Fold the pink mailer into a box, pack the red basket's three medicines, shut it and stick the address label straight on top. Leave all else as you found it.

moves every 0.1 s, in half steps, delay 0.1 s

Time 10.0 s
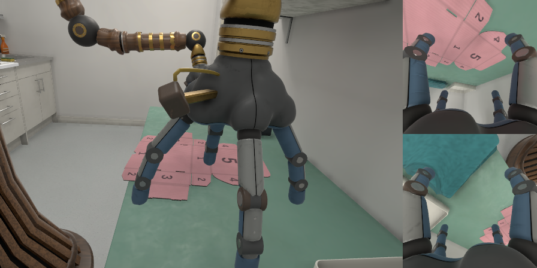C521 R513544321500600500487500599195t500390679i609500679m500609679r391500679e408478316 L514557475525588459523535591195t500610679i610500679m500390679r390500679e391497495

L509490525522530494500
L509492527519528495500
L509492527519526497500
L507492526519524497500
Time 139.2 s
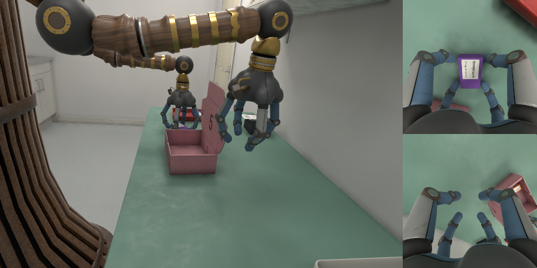C521 R535552399495599510480489597064t500458679i541500679m500541679r458500679e434495381 L485592520500600500516500599087t500553679i554500678m500447679r446500679e381507510

Lt500496500i496500500m500504500r504500500
Lt500496500i496500500m500504500r504500500
Lt500496500m500504500r504500500
Lt500501500i501500500m500501500r504500500
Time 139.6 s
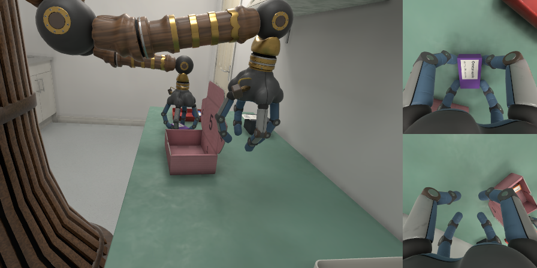C521 R535552399495599510480489597064t500458679i541500679m500541679r458500679e434495381 L485592520500600500516500599078t500548679i550500678m500451679r451500679e381507510

Lt500498499i497500499m500504499r503500499
Lt500495499i492500498m500508498r507500498
Lt500492498i488500497m499512497r511500497
L497486501m499511497r511499497
L497462501i491502498
L497450501t500494498i493504498r507496498
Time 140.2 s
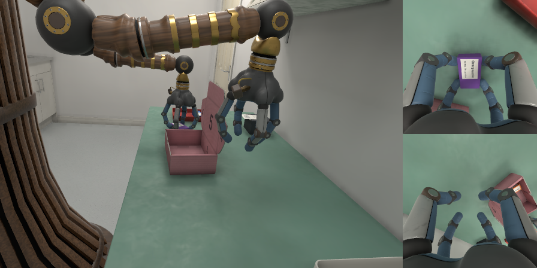C521 R535552399495599510480489597064t500458679i541500679m500541679r458500679e434495381 L485591520500600500516500599072t500546678i546498678m502455678r455502678e381507510

L498452499500496500500m497509497
L498460499500486500500i494505498m496509497
L497466497500474500500
L498470495499468502500
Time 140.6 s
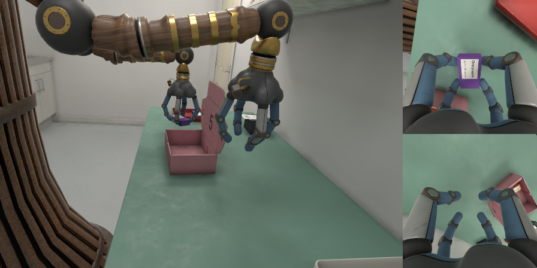C521 R534552399495599510480489597064t500458679i541500679m500541679r458500679e434495381 L485581520501600500511500599072t500546678i546498678m502455678r456502678e380507510

L497470490499466502500i494506498r506495498
L496472488500466500500
L493476484500466500500
L494480483500466500500t500493498m495508497r506494498
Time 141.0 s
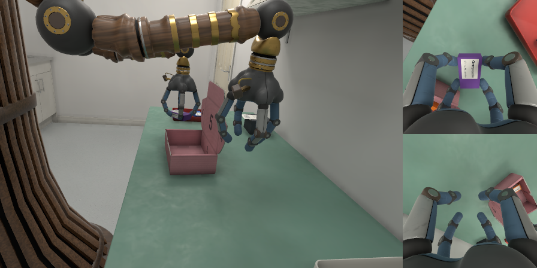C521 R535552399495599510480489597064t500458679i541500679m500541679r458500679e434495381 L484574518500600500485500599072t500547678i546498677m502455678r456502678e379507510

L495482481500466500500
L494486476500466500500
L496490473500468500500i494507498m494508498
L497494460500468500500
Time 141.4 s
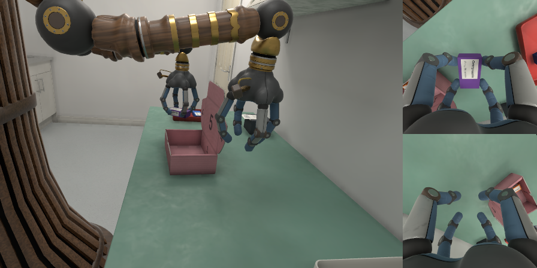C521 R535552399495599510480489597064t500458679i541500679m500541679r458500679e434495381 L483570513501600500459500591072t500546678i546498677m502455678r456502678e379507509

L501496438497470501500
L505496418497472501500
L507496406500472500500
L511498401500472500500i494508498m493509497r506493498
